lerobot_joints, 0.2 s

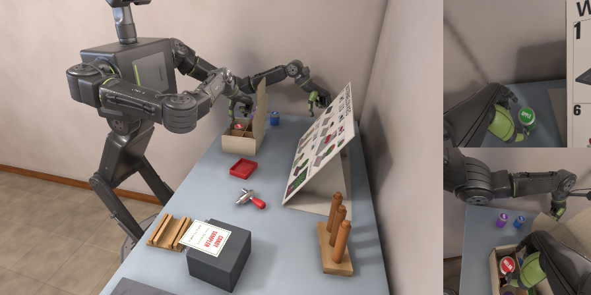R joints 79 -2 -88 98 59 -61 48, 344 216 108, -12 7 -99, 52 85 0, 31, tips 16 15 124, 15 78 125, 7 44 74, -10 40 66, -22 40 59. L joints 42 34 -6 73 35 -71 32, 642 397 92, 19 -36 -91, -88 -48 0, 38, tips 15 -10 124, 15 -83 125, 6 -43 75, -10 -40 66, -21 -39 59. Torso joints 449. Base. Camera 778 -726 571, -42 75 -51, 89 46 -5
{"right_j1.pos": 78.9, "right_j2.pos": -1.8, "right_j3.pos": -88.4, "right_j4.pos": 97.8, "right_j5.pos": 58.9, "right_j6.pos": -61.0, "right_j7.pos": 48.0, "right_grip.pos": 33, "right_thumb_x.pos": 15.6, "right_thumb_y.pos": 14.5, "right_thumb_z.pos": 124.3, "right_index_x.pos": 15.4, "right_index_y.pos": 78.2, "right_index_z.pos": 125.5, "right_middle_x.pos": 6.5, "right_middle_y.pos": 43.8, "right_middle_z.pos": 74.5, "right_ring_x.pos": -9.8, "right_ring_y.pos": 40.3, "right_ring_z.pos": 65.8, "right_little_x.pos": -21.5, "right_little_y.pos": 39.5, "right_little_z.pos": 59.2, "left_j1.pos": 41.7, "left_j2.pos": 33.7, "left_j3.pos": -6.3, "left_j4.pos": 73.1, "left_j5.pos": 35.2, "left_j6.pos": -71.1, "left_j7.pos": 32.0, "left_grip.pos": 40, "left_thumb_x.pos": 15.0, "left_thumb_y.pos": -10.2, "left_thumb_z.pos": 124.3, "left_index_x.pos": 15.1, "left_index_y.pos": -83.3, "left_index_z.pos": 125.3, "left_middle_x.pos": 6.1, "left_middle_y.pos": -43.3, "left_middle_z.pos": 74.6, "left_ring_x.pos": -9.9, "left_ring_y.pos": -40.2, "left_ring_z.pos": 65.8, "left_little_x.pos": -21.0, "left_little_y.pos": -39.5, "left_little_z.pos": 59.3, "t1.pos": 448.5, "forward.pos": 0.0, "left.pos": 0.0, "turn_left.pos": 0.0}

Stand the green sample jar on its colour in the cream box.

{"right_j1.pos": 78.9, "right_j2.pos": -1.8, "right_j3.pos": -88.4, "right_j4.pos": 97.8, "right_j5.pos": 58.9, "right_j6.pos": -61.0, "right_j7.pos": 48.0, "right_grip.pos": 32, "right_thumb_x.pos": 15.6, "right_thumb_y.pos": 14.0, "right_thumb_z.pos": 124.3, "right_index_x.pos": 15.4, "right_index_y.pos": 77.7, "right_index_z.pos": 125.5, "right_middle_x.pos": 6.6, "right_middle_y.pos": 43.9, "right_middle_z.pos": 73.7, "right_ring_x.pos": -9.9, "right_ring_y.pos": 40.3, "right_ring_z.pos": 65.8, "right_little_x.pos": -20.9, "right_little_y.pos": 39.6, "right_little_z.pos": 58.8, "left_j1.pos": 41.0, "left_j2.pos": 32.4, "left_j3.pos": -6.9, "left_j4.pos": 71.0, "left_j5.pos": 34.4, "left_j6.pos": -68.3, "left_j7.pos": 31.6, "left_grip.pos": 39, "left_thumb_x.pos": 15.0, "left_thumb_y.pos": -10.1, "left_thumb_z.pos": 124.2, "left_index_x.pos": 14.8, "left_index_y.pos": -82.6, "left_index_z.pos": 125.3, "left_middle_x.pos": 6.1, "left_middle_y.pos": -43.3, "left_middle_z.pos": 74.7, "left_ring_x.pos": -9.9, "left_ring_y.pos": -40.2, "left_ring_z.pos": 65.6, "left_little_x.pos": -20.7, "left_little_y.pos": -39.5, "left_little_z.pos": 59.3, "t1.pos": 448.5, "forward.pos": 0.0, "left.pos": 0.1, "turn_left.pos": 0.0}
